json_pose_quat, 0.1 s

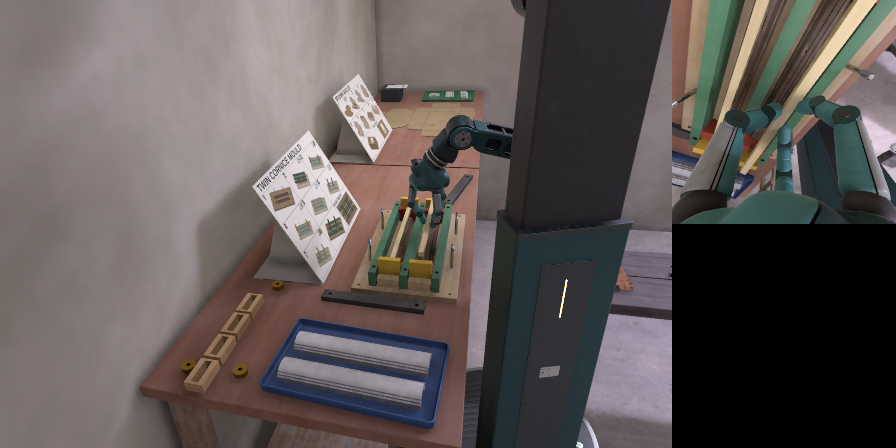R 121 216 109, -1 0 -100, -35 -94 0, 23, tips 0 -11 153, 21 12 152, -21 12 152. Base. Camera -958 499 701, 88 -3 -47, -8 -99 -8
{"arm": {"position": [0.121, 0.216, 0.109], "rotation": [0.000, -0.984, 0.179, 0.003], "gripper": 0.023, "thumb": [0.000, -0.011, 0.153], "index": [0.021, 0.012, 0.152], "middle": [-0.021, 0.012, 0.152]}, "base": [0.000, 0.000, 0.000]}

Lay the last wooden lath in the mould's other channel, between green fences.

{"arm": {"position": [0.120, 0.216, 0.106], "rotation": [0.002, -0.984, 0.176, 0.002], "gripper": 0.008, "thumb": [0.000, 0.006, 0.145], "index": [0.013, 0.007, 0.148], "middle": [-0.012, 0.007, 0.148]}}
